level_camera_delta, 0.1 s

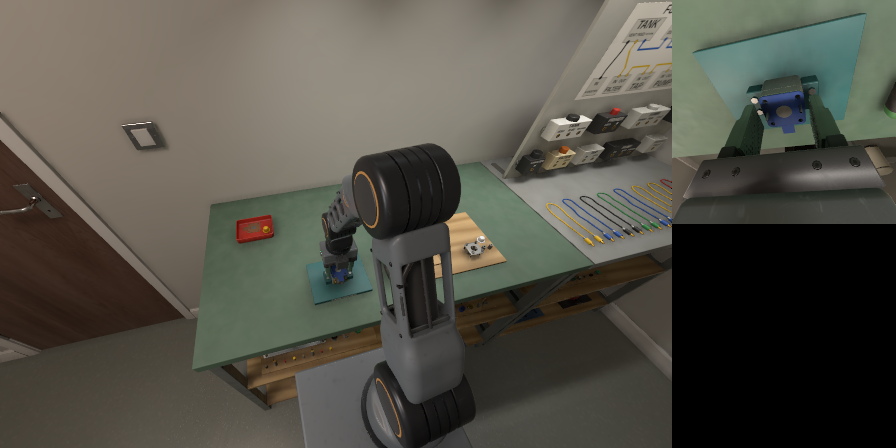R 7 647 427, 0 100 0, 97 0 26, 56. Base. Head -15 47. Camera 714, 0 73 68, 100 0 0

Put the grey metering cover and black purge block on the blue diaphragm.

R500477508
